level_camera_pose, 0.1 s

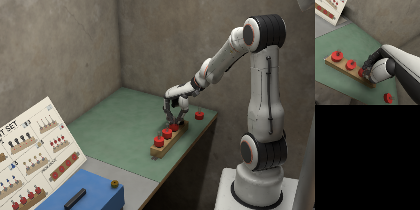R 69 866 1395, -5 100 0, -87 -5 49, 1, tips 22 54 176, 34 76 179, 9 76 177, -15 61 80, -32 60 73. Base. Camera 959, 0 49 87, 100 1 0
R517717599495600500413495549001t500500500i500500500m500500500r500500500l500500500 B500500500

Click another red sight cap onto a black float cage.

R517720598494600500413495548000t500509498i498494498m500496498l501500500
